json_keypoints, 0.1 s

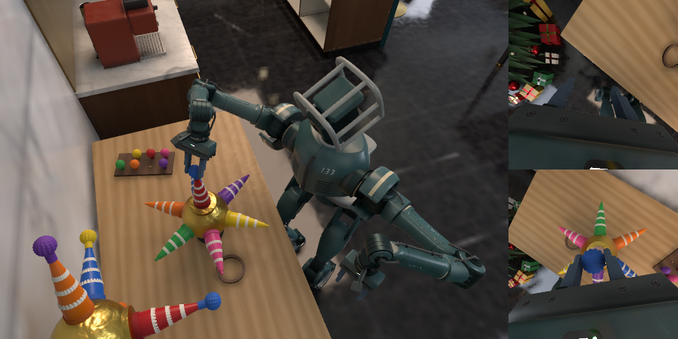R 452 -221 419, 40 14 -91, 32 -95 -1, 39. L 335 337 269, 25 0 -97, 0 -100 0, 66. Base. Camera 764 387 1334, -40 -43 -81, -72 70 -1
{"right": {"points": [404.6, -238.1, 527.9, 442.9, -193.5, 419.3, 461.6, -249.0, 418.8]}, "left": {"points": [305.1, 337.9, 385.4, 334.7, 294.4, 269.2, 335.0, 380.6, 269.0]}, "base": [0.0, 0.0, 0.000]}

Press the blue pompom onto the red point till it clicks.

{"right": {"points": [404.6, -238.2, 520.9, 443.5, -195.1, 412.2, 461.1, -247.4, 411.8]}}
